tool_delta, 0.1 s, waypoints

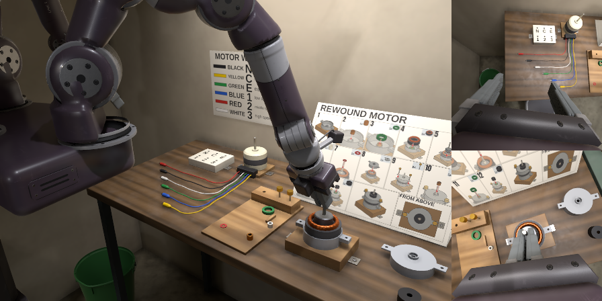R 202 436 749, 37 86 34, 68 0 -73, 8. L -374 278 1151, 39 87 31, 64 -1 -77, 94. Base. Camera 571, -2 37 93, 100 5 0

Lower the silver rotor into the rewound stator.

R495500509500500500492 L500500500499500500500 B500500500
